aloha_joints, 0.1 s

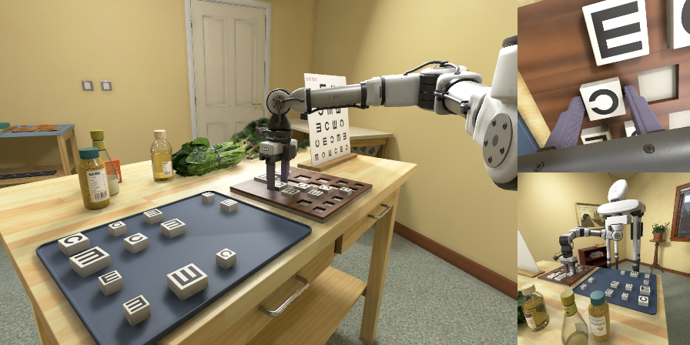R joints 67 100 -96 97 -81 83 28, 740 -171 31, 0 0 -100, 1 -100 0, 51. Torso joints 655. Base. Camera 284 430 288, 63 -72 -29, -75 -66 1
[1.174, 1.743, -1.674, 1.699, -1.411, 1.447, 0.497, 0.46, 0.655, 0.000, 0.000, 0.000]

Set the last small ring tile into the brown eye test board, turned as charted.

[1.177, 1.758, -1.659, 1.700, -1.395, 1.460, 0.497, 0.53, 0.655, 0.000, 0.000, 0.000]
